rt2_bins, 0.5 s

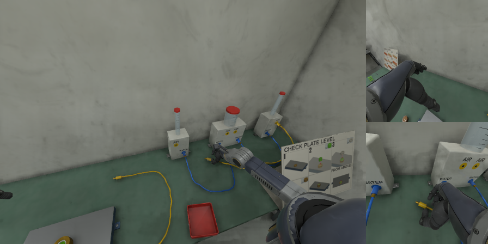R 518 -327 43, 23 39 -89, 86 -51 0, 16, tips 17 25 106, 17 69 107, 6 44 74, -10 40 66, -21 39 60. L 440 420 314, 47 -12 -87, -62 -75 -23, 96, tips 15 12 123, 21 -106 124, 4 -106 125, -13 -107 122, -28 -104 102. Base. Camera 115 -26 665, 76 -24 -61, -30 -95 0

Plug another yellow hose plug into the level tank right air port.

0 140 130 99 129 127 109 210 128 128 128 128 128 128 128 128 128 128 128 128 128 128 128 128 128 128 128 128 128 0 128 128 128 128 128 128 128 128 128 128 128 128 128 128 128 128 128 128
